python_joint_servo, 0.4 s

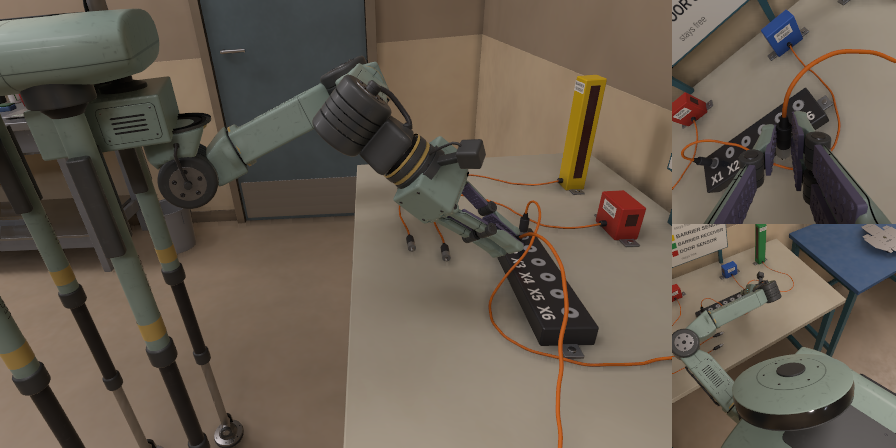R joints -1 110 78 108 115 93 -53, 640 -436 144, 70 -25 -67, -63 -65 -42, 14. Torso joints 572. Base. Camera 345 -847 437, 17 86 -48, 97 -24 -9
arm.servo_j([-0.017, 1.917, 1.369, 1.893, 2.014, 1.631, -0.923])
arm.gripper.move(0.014)
torso.move(0.572)
base.move(0.000, 0.000, 0.000)

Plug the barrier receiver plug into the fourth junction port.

arm.servo_j([0.008, 1.912, 1.519, 1.941, 2.358, 1.735, -1.482])
arm.gripper.move(0.000)
